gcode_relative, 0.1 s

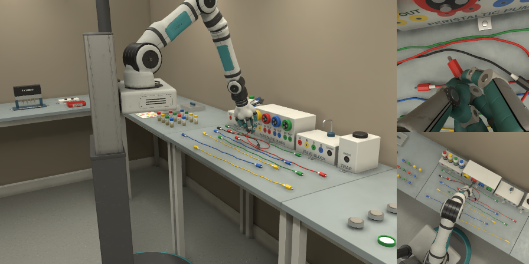R 590 217 66, 34 14 -93, -70 -62 -35, 19, tips 0 30 92, 9 -3 147, -4 -9 129, 7 -11 111, -9 -2 148. Base. Camera -124 -1477 578, 25 93 -27, 96 -27 -3

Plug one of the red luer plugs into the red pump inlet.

G91 G1 X2.0 Y3.4 Z-0.5 A0.2 B-1.1 C-2.2 S23.2
